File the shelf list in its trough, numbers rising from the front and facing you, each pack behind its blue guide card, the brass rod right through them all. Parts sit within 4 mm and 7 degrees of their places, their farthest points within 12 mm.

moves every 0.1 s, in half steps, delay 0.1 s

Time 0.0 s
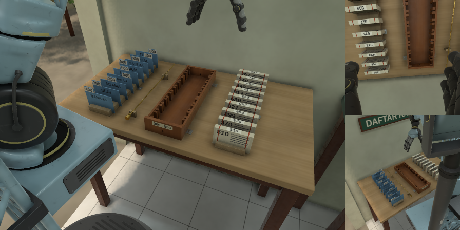C540 R536569458500600500415500552152t500408676i530590678m500590678r470590678e473457372

hold
B495500500
B482500500
B466500500
B457500500
B459500500
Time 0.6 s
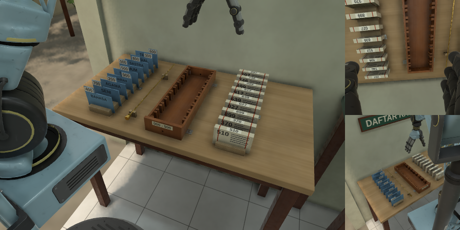C540 R531569451499600500415500552152t500408676i530590678m500590678r470590678e469457366

B470500500
hold
hold
hold
hold
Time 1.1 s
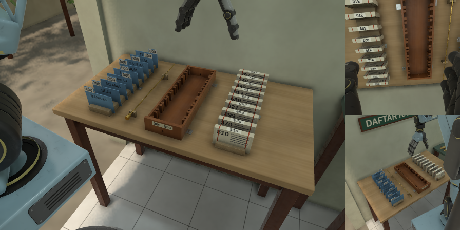C540 R526569443500600500415500552152t500408676i530590678m500590678r470590678e463457356

hold
hold
hold
Ri500504499r500504499
Ri500514494r500514494
Ri500522488r500522488
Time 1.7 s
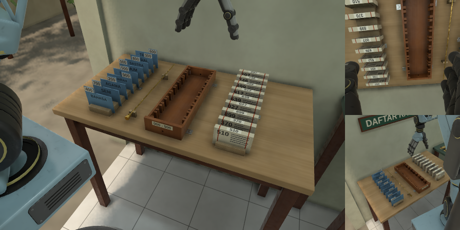C540 R526569442500600500415500552152t500408676i530590678m500590678r470590678e463457356

Ri500520488r500520488
Ri500516489r500516489
Ri500515489r500515489
Ri500511491r500511491
hold
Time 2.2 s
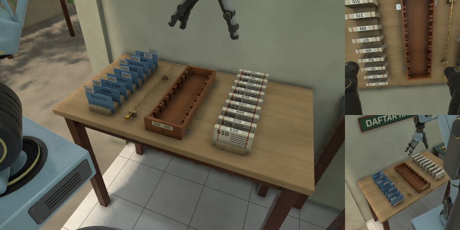C540 R526569442500600500415500552152t500407676i530618663m500590678r470618663e463457356

Rt500501500
R511510500t500504500m500496500
R527524501500498500500t500505500m500495500
R551546499500496500500t500505500
R571564499500494500500t500504500m500496500
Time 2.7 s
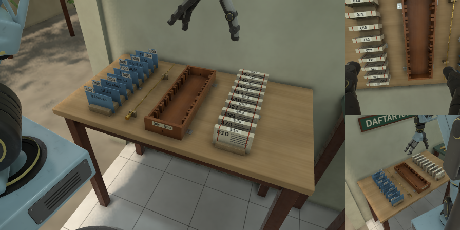C540 R528571443500600500415500552152t500411676i530625657m500586679r470625657e465458357

R583576500500494500500t500504500m500496500
R588580502500494500500m500496500
R589580500501492499500t500503501i500499501m500495501r500499501
R588580499500492497500t500498499i500500501m500501499r500500501
R588582499500494497500t500501499m500500499
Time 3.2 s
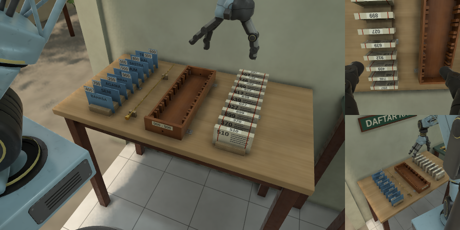C540 R548589443499600500412499547141t500416677i530625657m500580679r470625657e482470363

R583584500501494499500t500508502i500497502m500487503r500497502
R572584501501494499500t500500499i500499501m500500499r500499501
R554580499501494499500t500500499i500503498m500503499r500503498
R531566502500494497500t500498499m500507498
R514548500i500503497r500503497
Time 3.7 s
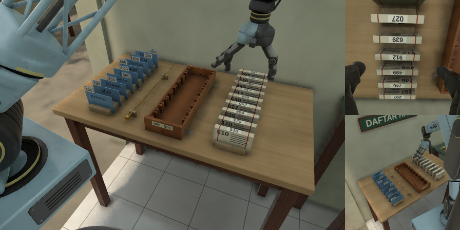C540 R567610443499600499409499542136t500418676i530622660m500577679r470622660e499487368

R504528499i500501499
Ri500501499
R499502501501500499500r500503497
R499498501
hold
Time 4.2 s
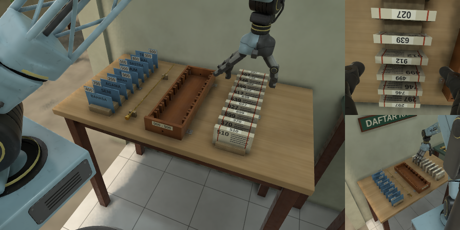C540 R569617443500600499409500541139t500418676i530623659m500580678r470622659e501490369

hold
R501514501
R503528503
R500544503
R500548503
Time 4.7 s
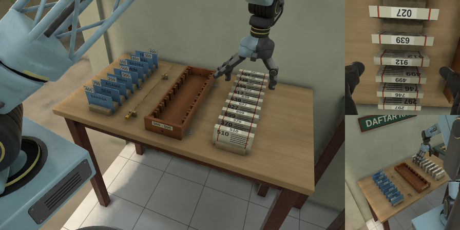C540 R569621443500600500409500541140t500417676i530623659m500580678r470622659e502492370

R499548501
R500546500t500502500m500498500r500502498
R499536499t500505500m500495500
R499524499t500509500m500491500
R500512500t500510500m500495500r500503497
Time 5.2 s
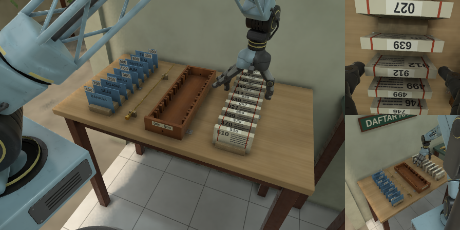C540 R569632443500600500409500541133t500421676i530623659m500577678r470621660e505497372

Rm500495500
Rt500496500m500498500
Rt500497501i500500499m500492501r500502498
Rt500503502i500496503m500486502r500499501
Rt500508502i500493506m500484502r500495504
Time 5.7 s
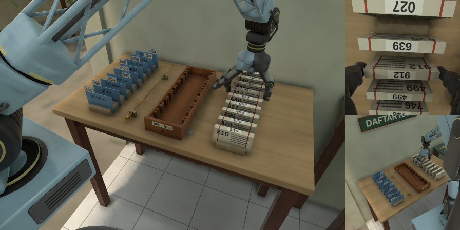C540 R569633444500600500409500541123t500423676i530621660m500570678r470620661e506498373

Ri500493506r500493506
R500490500t500512501i500494504m500484500r500492506
R500472500i500495504r500493505
R500444500i500495503
R500416500i500494503r500499501
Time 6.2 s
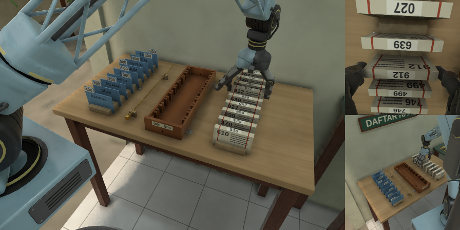C540 R569629443500600500409500541119t500426677i530610669m500568678r470608670e505497372

R494402509
R483406520i500494503m500483501
R468426541t500509501i500493504m500484501
R454448561i500493504
R440472578500500503500
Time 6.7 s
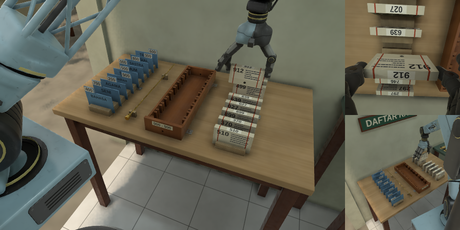C540 R565608449500600500409500540119t500426676i530600674m500568678r470608670e498487370

R432492587t500508501i500497501m500485501
R430504589t500508501r500499500
R430508588t500509502i500498500m500484501
R430510589r500498501
R430512589t500510502r500495503
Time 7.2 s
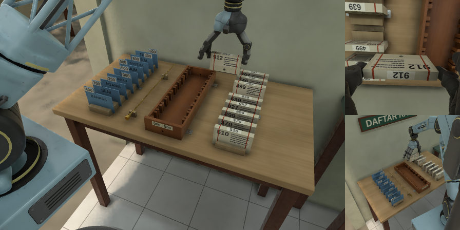C540 R548607471499600500409499541119t500425676i530595676m500567678r470607671e492488382

R430512589r500494503
R430514589
R436522580r500497502
R447530569r500496502
R464534546
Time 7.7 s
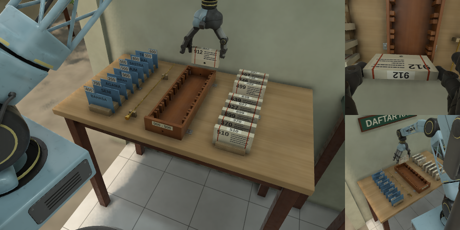C540 R531612492499600500409499541118t500425677i530595676m500567678r470601674e486494396

R480532523r500499500
R493524507r500499500
Rr500498500
hold
Rr500498501
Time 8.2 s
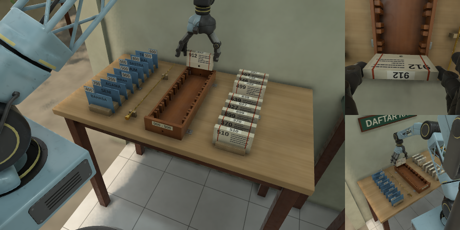C540 R527618497499600500409499541119t500425677i530595676m500567678r470596676e485499402

R500498500501500501500
hold
R501500499
R500504500
R500510500
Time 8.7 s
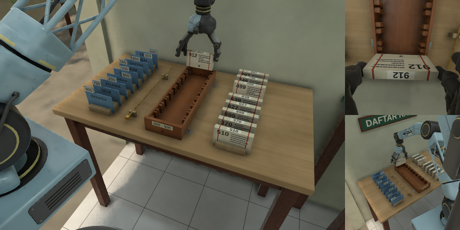C540 R527618497499600501409498541119t500425677i530595676m500567678r470595676e486499401

R501514501
R501514501
R500512500
R500510500
R500512500
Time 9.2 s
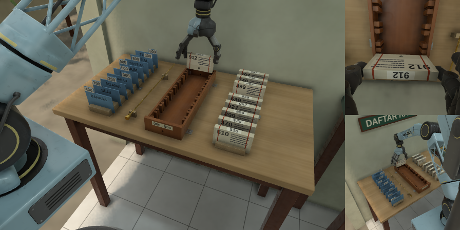C540 R527621497498600501409498541119t500425677i530595676m500567678r470595676e486501402

R500516500
R499522499
R500526500
R500530500
R500532500
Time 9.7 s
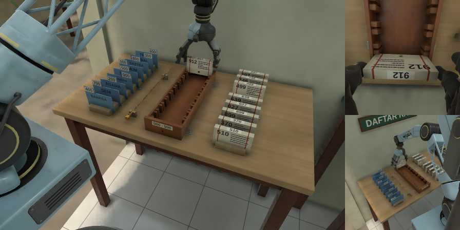C540 R527627497499600501409498541119t500425677i530595676m500567678r470595676e487503403

R499528499
R499522499t500508501m500488501
R500514500t500503500m500496500
R500508500t500499500m500501500
hold
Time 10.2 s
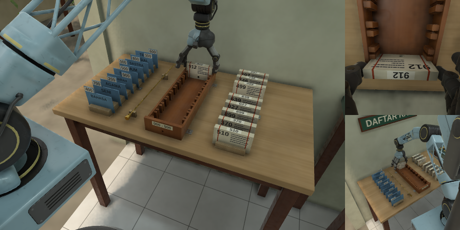C540 R527633497499600501409498541120t500425676i530595676m500568678r470595676e488506405

Rt500499500
Rt500499500m500500501
Rt500497501m500502500
Rt500493501i500510495m500508500r500510495
Rt500492500i500519489m500511499r500517491
R500490500i500520488m500508499r500520488
R499472499i500515490m500504500r500516489
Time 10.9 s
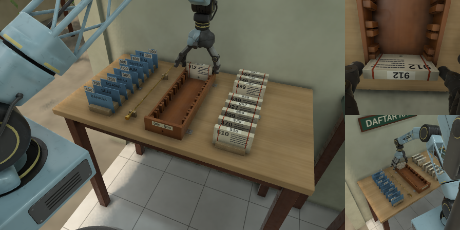C540 R527633497499600501409498541139t500416677i530607669m500578678r470607670e488506405

R484446496t500500499i500510493r500513490
R465428491i500508494r500509492
R439428485t500502500i500506495r500506495
R418444478499500499500t500502500i500505496
R404466476i500503498
